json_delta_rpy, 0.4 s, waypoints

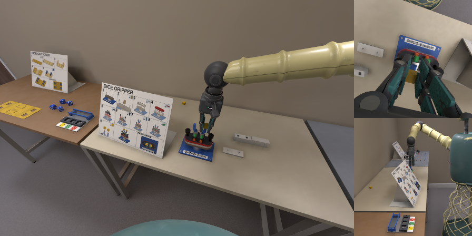R 582 -79 186, 1 3 -100, 22 97 3, 19. Base. Camera 135 7 605, 76 7 -65, 9 -100 0

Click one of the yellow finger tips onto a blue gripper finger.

{"arm": {"position": {"x": -0.9, "y": -0.3, "z": -11.7}, "rotation": {"roll": 0.0, "pitch": 0.1, "yaw": 0.0}, "grip": 0.09}, "base": {"forward": -0.1, "left": 0.0, "turn_left": 0.0}}
